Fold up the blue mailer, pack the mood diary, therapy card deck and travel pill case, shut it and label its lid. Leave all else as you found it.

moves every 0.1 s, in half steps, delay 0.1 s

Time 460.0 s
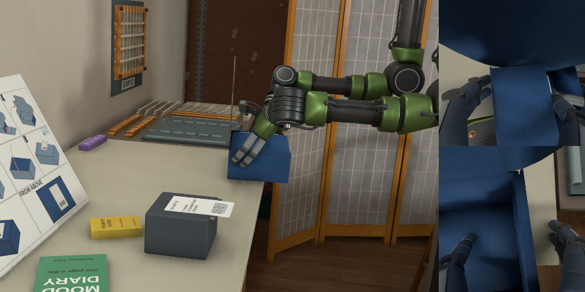C514 R528598627463593505509498600121t500430646i512568647m488569646e636538634 L520583578457577547527461588089t500564645i512458649m488458647e624538524

L502498501502502501500t500510500i500499500
Rt500502500 Lt500507501i500501500
Lt500505501i500501500
Rm500499501 Lt500511497
Lt500514495
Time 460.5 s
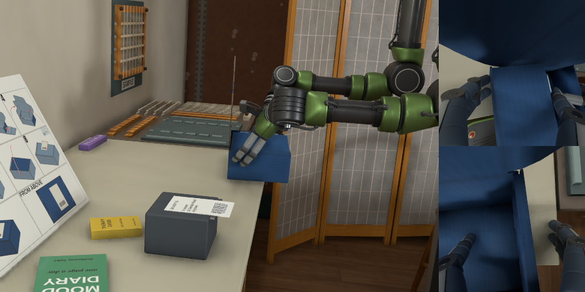C514 R528598627463593505509498600121t500430645i512568647m488569646e635538634 L520583578457577548528461588100t500574645i512457649m488458647e624538524

Rt500502501 Lt500511495
Rm500498501
Lt500501499
hold
Rt500502502
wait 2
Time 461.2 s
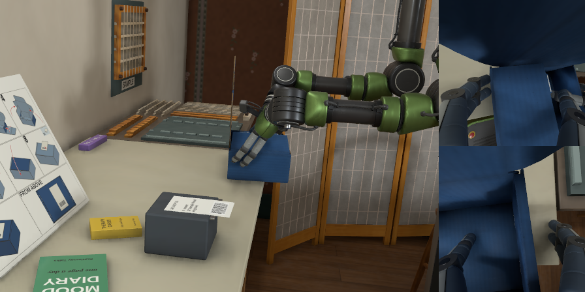C514 R528598627463593505509498600121t500430646i512568647m488568647e636538634 L520583578457577548528460588111t500585640i512457649m488458647e624538524

hold
Rt500503501
hold
L501498498503502500500
L502498497509506495500
L502496494519510492500
L500494490527516488500
L500492487534518486500
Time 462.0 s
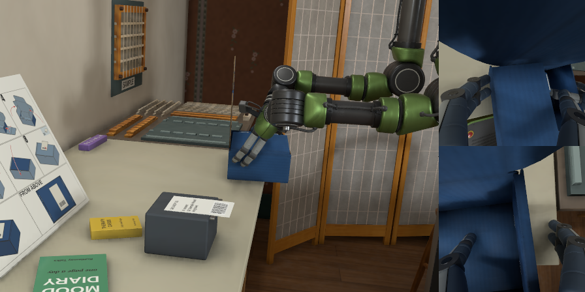C514 R528598627463593505509498600121t500430646i512568647m488569647e635538634 L521583578461575554530454584111t500585640i512456649m488458647e621538525

L501490486538520484500
Rm500498501 L501490486538518484500
Rt500503500 L500492487534516486500
L499494489526512490500
L499496494516508492500
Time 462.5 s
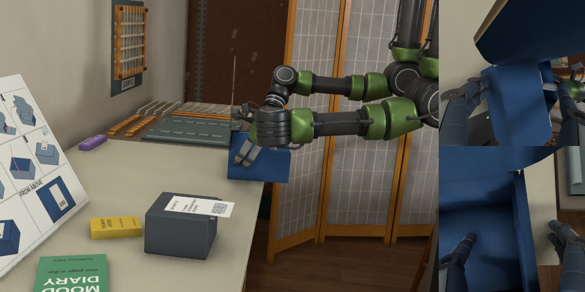C514 R528598627463593505509498600121t500430645i512568647m488569647e636538634 L521581575477561576533432565111t500585640i512456649m488458647e611538526

hold
hold
Rm500497501 L502500501500500500500
Rt500503502
Rm500497500 Li500505497m500505499
Li500512497m500510499
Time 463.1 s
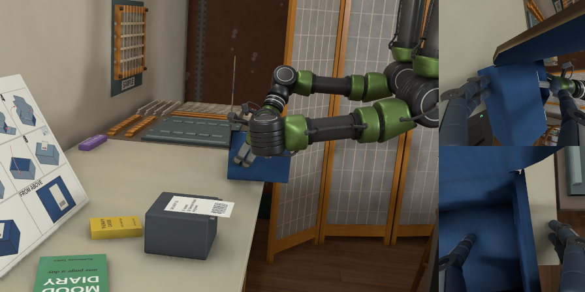C514 R528598627463593505509498600121t500430645i512568647m488569647e636538634 L521580575480558579533428561111t500585640i512456649m488458647e609538525

Rt500503502m500497500 Li500511498
Lm500509499
Li500506499m500510499
Rm500498501 Li500506498m500510499
Rt500503501 Li500506498m500509500
